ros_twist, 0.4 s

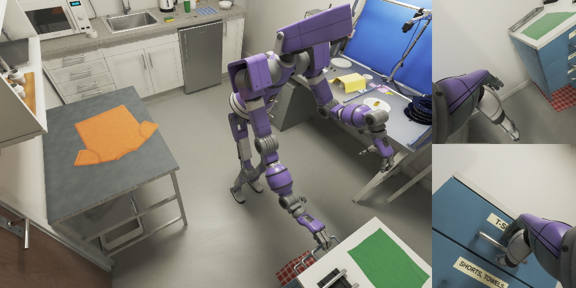R 695 -206 -22, 78 -1 -62, 62 -1 78, 35, tips 15 22 124, 21 72 125, 4 72 125, -12 72 122. L 565 213 129, 0 0 -100, -100 0 0, 96, tips 15 12 123, 21 -106 124, 4 -106 125, -13 -107 122. Base. Camera 713 -769 973, -57 35 -75, 52 85 0

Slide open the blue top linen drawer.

right_twist: {linear: {x: 0.000, y: 0.000, z: 0.000}, angular: {x: 0.00, y: 0.00, z: 0.00}}
right_gripper: {position: 0.023}
right_thumb: {thumb_x: 0.000, thumb_y: 0.017, thumb_z: 0.000}
right_index: {index_x: 0.000, index_y: -0.019, index_z: 0.000}
right_middle: {middle_x: 0.000, middle_y: -0.020, middle_z: 0.001}
right_ring: {ring_x: 0.000, ring_y: -0.019, ring_z: 0.000}
left_twist: {linear: {x: 0.000, y: 0.000, z: 0.000}, angular: {x: 0.00, y: 0.00, z: 0.00}}
left_gripper: {position: 0.096}
left_thumb: {thumb_x: 0.000, thumb_y: 0.000, thumb_z: 0.000}
left_index: {index_x: 0.000, index_y: 0.000, index_z: 0.000}
left_middle: {middle_x: 0.000, middle_y: 0.000, middle_z: 0.000}
left_ring: {ring_x: 0.000, ring_y: 0.000, ring_z: 0.000}
cmd_vel: {linear: {x: 0.000, y: 0.000}, angular: {z: 0.000}}
